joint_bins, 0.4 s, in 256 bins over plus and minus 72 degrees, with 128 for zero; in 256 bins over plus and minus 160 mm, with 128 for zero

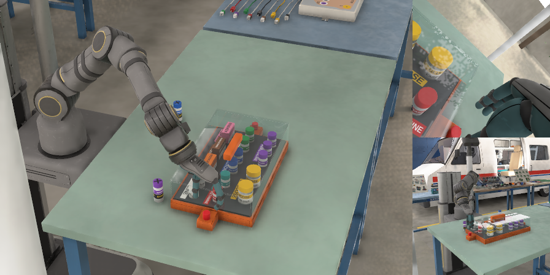R joints -10 41 -57 79 62 51 -50, 577 -219 88, 0 0 -100, 98 -17 0, 49, tips 12 10 107, 17 71 108, 2 72 109. Torso joints 466. Camera 1003 -1361 1120, -29 77 -58, 94 34 -1

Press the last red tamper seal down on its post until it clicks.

118 112 116 125 112 142 139 255 128 128 128 128 129 128 129 131 126 128
